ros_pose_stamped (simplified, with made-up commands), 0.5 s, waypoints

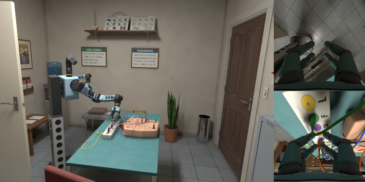R 316 -508 86, -36 -24 -90, 56 -83 0, 17, tips 18 -17 131, 19 17 131, -19 11 131, -19 -12 131. L 372 319 206, 0 10 -100, 100 -1 0, 24, tips 19 20 131, 19 -20 131, -19 -20 131, -19 21 132. Base. Camera -468 -1940 693, 58 79 -19, 81 -59 2
right_pose: {position: {x: 0.3160, y: -0.5077, z: 0.0856}, orientation: {x: 0.932, y: 0.286, z: -0.212, w: 0.065}}
right_gripper: {position: 0.0174}
right_thumb: {thumb_x: 0.0182, thumb_y: -0.0169, thumb_z: 0.1309}
right_index: {index_x: 0.0186, index_y: 0.0167, index_z: 0.1312}
right_middle: {middle_x: -0.0186, middle_y: 0.0108, middle_z: 0.1312}
right_ring: {ring_x: -0.0186, ring_y: -0.0115, ring_z: 0.1309}
left_pose: {position: {x: 0.3722, y: 0.3187, z: 0.2064}, orientation: {x: -0.709, y: -0.704, z: -0.035, w: 0.033}}
left_gripper: {position: 0.0237}
left_thumb: {thumb_x: 0.0186, thumb_y: 0.0200, thumb_z: 0.1315}
left_index: {index_x: 0.0186, index_y: -0.0199, index_z: 0.1312}
left_middle: {middle_x: -0.0186, middle_y: -0.0203, middle_z: 0.1314}
left_ring: {ring_x: -0.0186, ring_y: 0.0207, ring_z: 0.1316}
base: {forward: 0.0000, left: 0.0000, turn_left: 0.000}

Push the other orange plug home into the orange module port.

right_pose: {position: {x: 0.3161, y: -0.5074, z: 0.0855}, orientation: {x: 0.932, y: 0.286, z: -0.213, w: 0.065}}
right_gripper: {position: 0.0169}
right_index: {index_x: 0.0186, index_y: 0.0167, index_z: 0.1311}
right_middle: {middle_x: -0.0186, middle_y: -0.0026, middle_z: 0.1251}
right_ring: {ring_x: -0.0196, ring_y: 0.0024, ring_z: 0.1249}
left_pose: {position: {x: 0.3721, y: 0.3189, z: 0.2063}, orientation: {x: -0.709, y: -0.704, z: -0.036, w: 0.034}}
left_index: {index_x: 0.0186, index_y: -0.0200, index_z: 0.1312}
left_middle: {middle_x: -0.0186, middle_y: -0.0202, middle_z: 0.1313}
left_ring: {ring_x: -0.0186, ring_y: 0.0204, ring_z: 0.1315}
base: {forward: -0.0001, left: -0.0002, turn_left: 0.000}
